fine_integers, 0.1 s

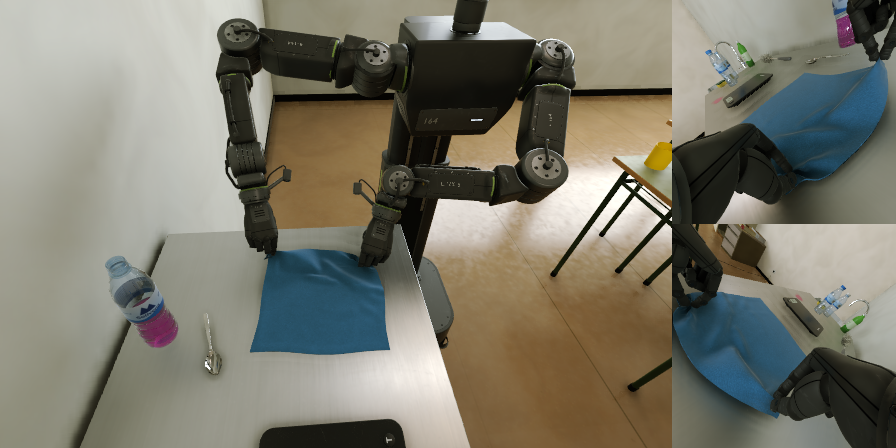R 377 -460 954, 3 1 -100, 97 23 3, 0, tips 12 31 105, 14 41 105, 5 38 53, -9 36 47, -18 35 43. L 384 -259 911, -7 -21 -98, -96 29 1, 0, tips 13 -33 102, 14 -45 103, 6 -36 55, -8 -33 49, -18 -33 45. Camera 888 -363 1504, -73 6 -68, 7 100 1
37676,-45967,95426,19382,24510,316,0,1186,3117,10526,1424,4130,10493,525,3767,5319,-856,3615,4690,-1839,3499,4253,38373,-25854,91118,17669,-23678,1886,0,1330,-3259,10201,1403,-4531,10307,573,-3647,5500,-787,-3349,4937,-1794,-3348,4501

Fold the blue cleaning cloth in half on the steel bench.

37689,-45962,95415,19383,24512,317,0,1421,4825,9904,1753,2798,9852,525,3769,5309,-904,3568,4652,-1807,3497,4247,38612,-25923,91036,17671,-23677,1894,0,1417,-3754,10086,1503,-4031,10207,573,-3747,5301,-787,-3449,4737,-1794,-3448,4301
